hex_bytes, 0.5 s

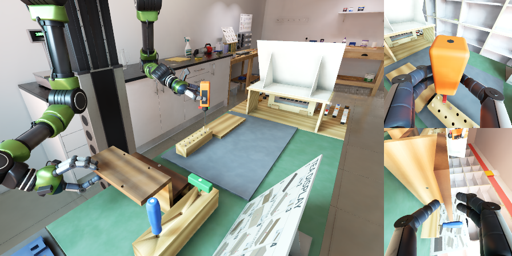R -298 391 473, 95 0 30, 0 -100 -1, 31, tips 0 -24 146, 12 23 147, -12 24 147. L 52 293 869, 92 39 -8, -9 0 -100, 35, tips 0 25 144, 12 -27 146, -12 -27 146. Base. Camera 534, -1 46 89, 100 1 0

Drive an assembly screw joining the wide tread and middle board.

810802905800800800C10800800800800800800800800800800800800800800800D7D800800800800800800800800800800800800
